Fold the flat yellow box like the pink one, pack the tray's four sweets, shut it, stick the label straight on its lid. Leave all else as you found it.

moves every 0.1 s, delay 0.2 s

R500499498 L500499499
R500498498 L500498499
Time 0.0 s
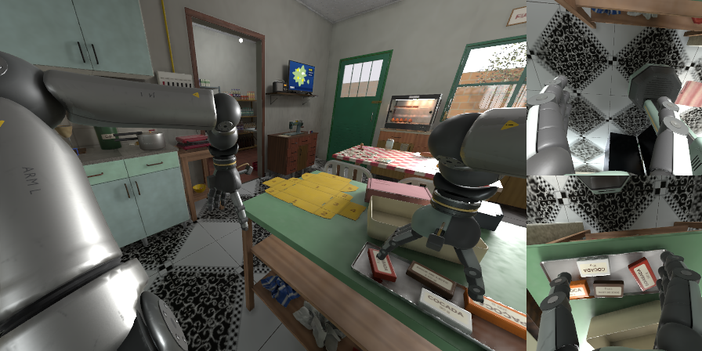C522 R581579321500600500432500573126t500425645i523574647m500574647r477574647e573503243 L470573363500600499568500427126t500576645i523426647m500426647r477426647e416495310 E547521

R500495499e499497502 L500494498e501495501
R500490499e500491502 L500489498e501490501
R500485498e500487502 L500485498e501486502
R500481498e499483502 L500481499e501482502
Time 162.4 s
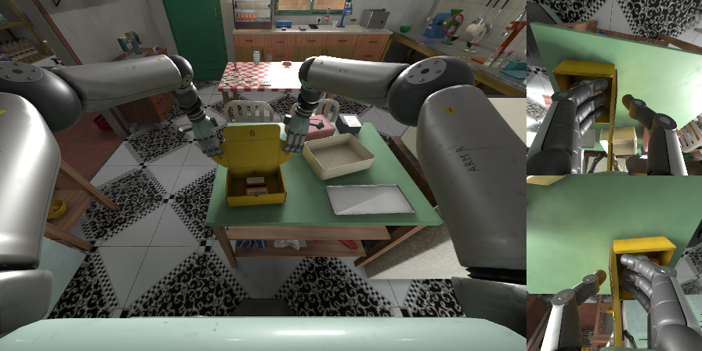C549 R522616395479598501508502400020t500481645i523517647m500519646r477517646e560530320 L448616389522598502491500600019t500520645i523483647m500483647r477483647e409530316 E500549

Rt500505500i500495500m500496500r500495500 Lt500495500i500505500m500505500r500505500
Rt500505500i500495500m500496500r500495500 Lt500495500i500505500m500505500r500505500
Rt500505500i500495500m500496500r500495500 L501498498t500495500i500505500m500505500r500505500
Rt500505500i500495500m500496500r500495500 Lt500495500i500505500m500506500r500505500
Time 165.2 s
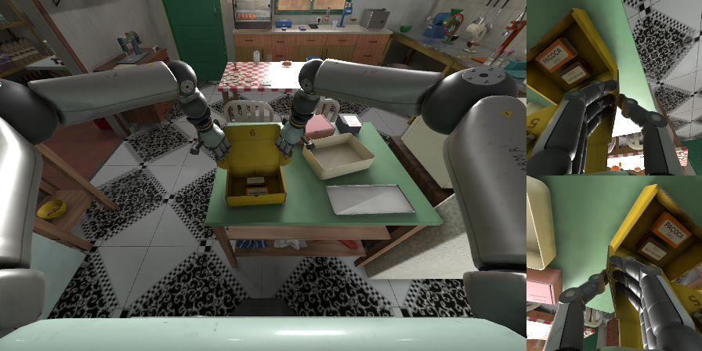C549 R518616387487597519419501441000t500488645i523502646m500505645r477505647e576533318 L453617381510598520410500544000t500510645i523495646m500494647r477492647e399534312 E500549

R495501493502519501500 L507500494502482499500e505499502
R495501492503518502500 L507500494503482499500e507494502
R496502492505518502500 L507501493505482499500e506495502
R496503491506518502500 L507502492506482499500e504500502
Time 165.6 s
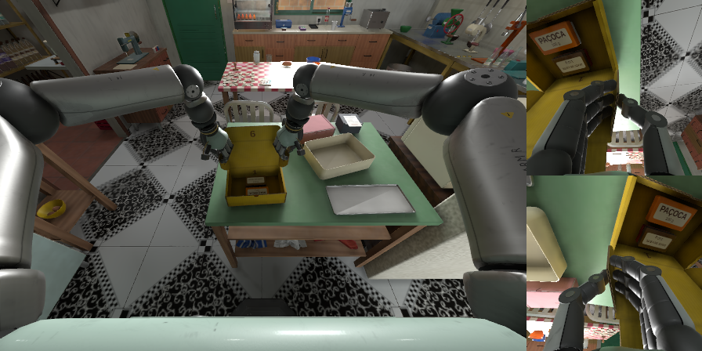C549 R516616384492596526406501465000t500488645i523502646m500505645r477505647e577533318 L456617379505597525402500518000t500510645i523495646m500494647r477493647e400532312 E500549

R496503490507517503500 L506502491507483499500
R496505488509515503500 L506504489509484499500
R498507487511512503500 L505506487511487499500i500503499r500509496
R499509484514509503500 L504508485515491499500
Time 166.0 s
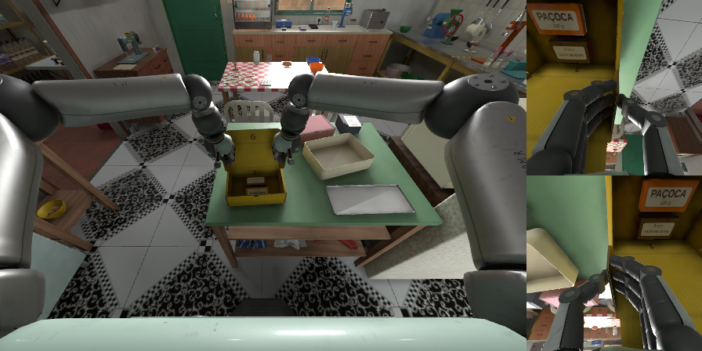C549 R514618381496593537401500490000t500488645i523502646m500505645r477506647e580535318 L459619376498593536400501493000t500510645i523495646m500494647r477493647e400533312 E500549

R500511483517505503500 L503510483517495500500
R501514482519502502500 L502513482518497501500
R502515483519501502500 L502514483518499501500
R502517483519500502500e505516500 L502515484519500501500e507514506
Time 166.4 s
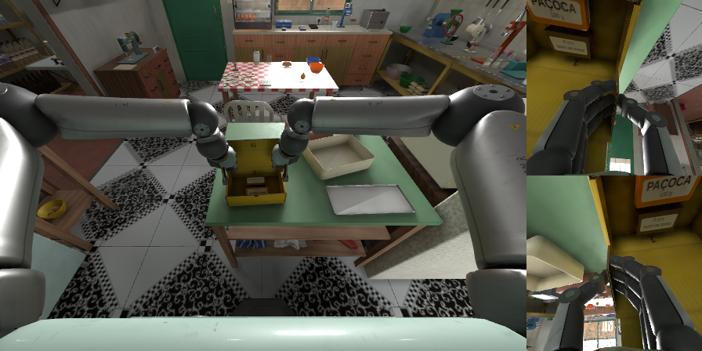C549 R514622375496581559400497498000t500488645i523502646m500505645r477506647e585540317 L460623370494582557401504485000t500509645i523494646m500494647r477493647e398536313 E500549

R502517485519499501500 L501516485519500502500e515515509
R502518486519498500500 L500517486518501503500
R502519487518498500500 L500518487518501503500e529526514
R502514490514499500500 L501513490514501502500e531520513
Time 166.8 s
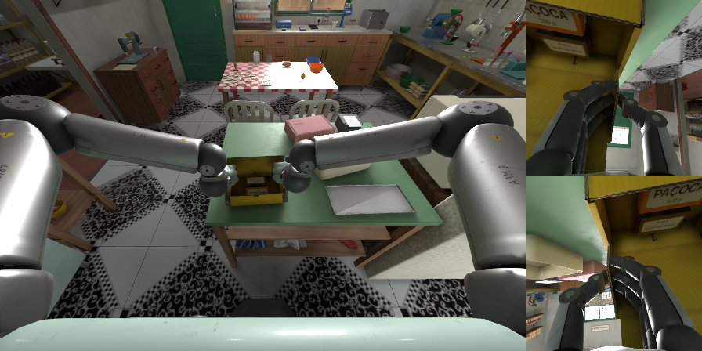C549 R514628370494564577400495496000t500488645i523502646m500505645r477506647e586545317 L460629365493565576401505486000t500509645i523494646m500494647r477493647e401541315 E500549

hold
R501501498
hold
hold
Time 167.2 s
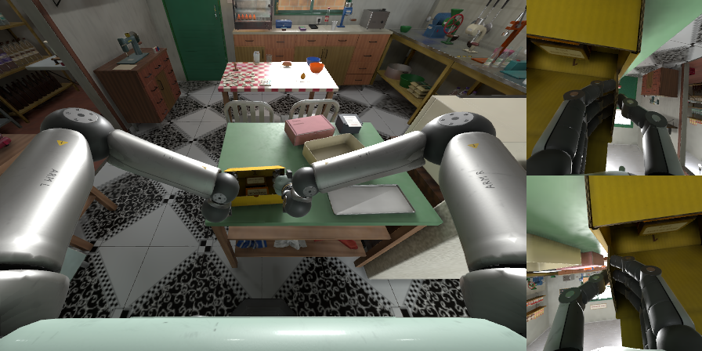C549 R515632367493550586400496494000t500488645i523502646m500505645r477506647e585550318 L460633362493552585401505489000t500509645i523494646m500494647r477493647e411549319 E500549

Ri500495498r500489495
Lt500491496i500503499m500505498r500507497
L501499499501500500500t500497499i500501500m500501500r500502500e504497502
L500498498t500501500i500499500m500499500r500499500e507493502
L500498498501500501500e510492502
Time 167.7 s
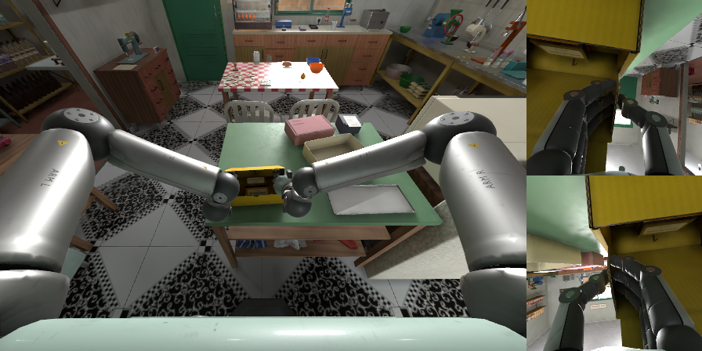C549 R515632367493551586400496494000t500488645i523503646m500505645r477506647e585550318 L460633363493552585401505489000t500509645i523494646m500493647r477493647e411549319 E500549

Lt500501500i500498500m500499500e509493502
Lm500499500r500500499e508493502
L500499498501500501500t500502499i500496500m500496500r500497500e509493501
Re500501500 Lt500507499i500492500m500492500r500492499e509493502
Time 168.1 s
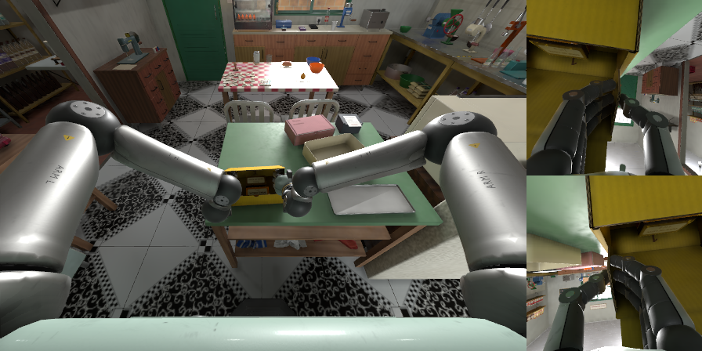C549 R515632367493551586400496494000t500488645i523503646m500505645r477505647e585550318 L460632363492551586401504489002t500512645i523492647m500492647r477491647e416545320 E500549

L502497494500501501500t500510500i500489500m500489500r500489500e516487502
L503491483498502501500t500512500i500488500m500488500r500489500e541464501
L502483474497502502500t500512500i500488500m500488500r500489500e559451497
L501482472t500512500i500488500m500488500r500489500e558457493
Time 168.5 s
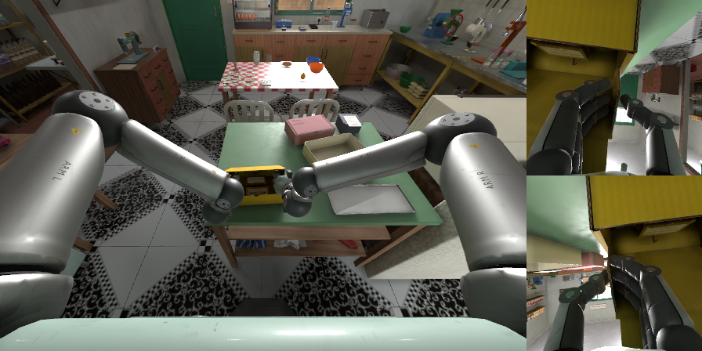C549 R515632367493551586400496494000t500488645i523503646m500505645r477505647e586550317 L460631361493551586401503490017t500518645i523484646m500484647r477483647e421542321 E500549

L498485474498501501500t500512500i500488500m500488500r500488500e544466490
L488490480496503500500t500510500i500490500m500490500r500491500e498472491
L478494486495506499500t500506500r500494500e444476491
L474497490495506498500e413480485
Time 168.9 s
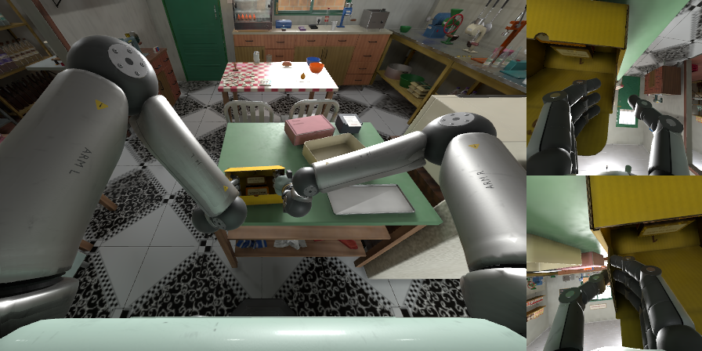C549 R514632367493551586400496494000t500488645i523503646m500505645r477505647e585550318 L458624350495554584400501494047t500533645i523469647m500468647r477468647e441521318 E500549

L480497494496505498500e405488476
L487495496496505499500e403500468
L490494498496505499500e405513461
L489495499496505499500e419520458
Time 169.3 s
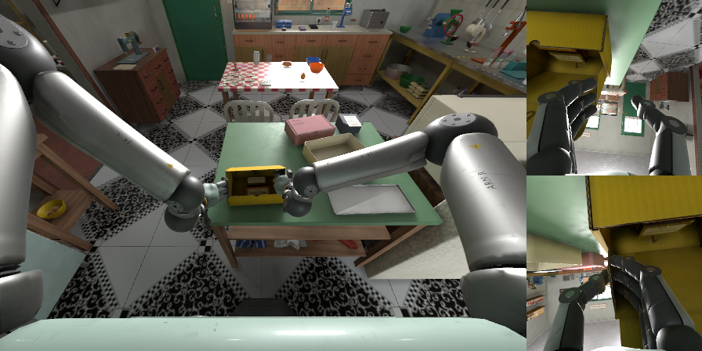C549 R515632367493551586400496494000t500488645i523503646m500505645r477505647e586550317 L450623347503560580400503502052t500536645i523466647m500466647r477466647e404516309 E500549

L488495499496505499500e433522457
L486494500493507498500e441519451
R500499499 L484492501490508496500e448516446
Re497498501 L488492502487506493500e463513457
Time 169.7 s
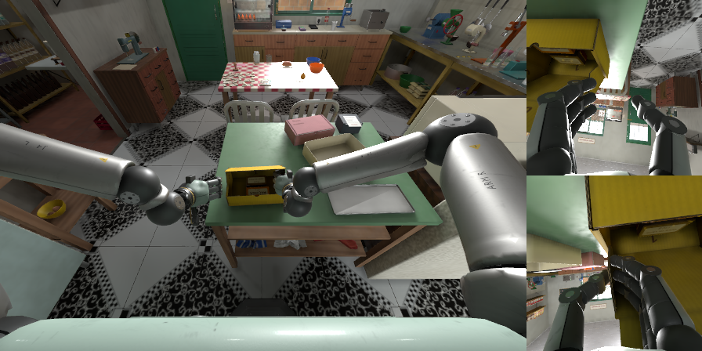C549 R515632367493551586400496494000t500488645i523503647m500505645r477505647e586550317 L445622347511566574401506510053t500536645i523466647m500465647r477466647e374524290 E500549

L496493503486503491500e481509476
L502494503485501491500e491507489
L505495503484500490500e495510496
L505495503484499490500e496513499
